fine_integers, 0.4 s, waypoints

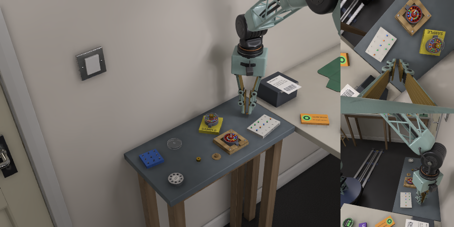R 969 -300 44, -1 1 -100, 80 61 0, 11. Camera 70 636 990, 67 -43 -60, -58 -81 -7
96941,-30023,4358,-13897,-28049,-43,1100

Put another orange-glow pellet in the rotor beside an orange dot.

96921,-29975,2649,-13951,-28170,-10,1100
